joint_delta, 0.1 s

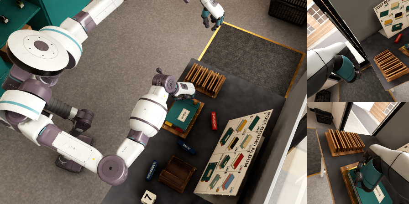R joints 123 19 -80 100 60 -77 54, 764 157 907, -1 0 -100, 89 46 -1, 2, tips 22 40 133, 27 71 135, 8 55 86. L joints -40 116 104 82 90 -80 5, 819 476 1123, -1 -1 -100, -97 26 0, 2, tips 21 -41 153, 24 -74 155, 9 -54 92. Torso joints 275. Base. Camera 845 -683 2372, -14 47 -87, 97 25 -1

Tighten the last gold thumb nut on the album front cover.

R511468483504444391694498t504509496i501493496 L499500500500500501500501t500501501i500500500m500500500 B500500500
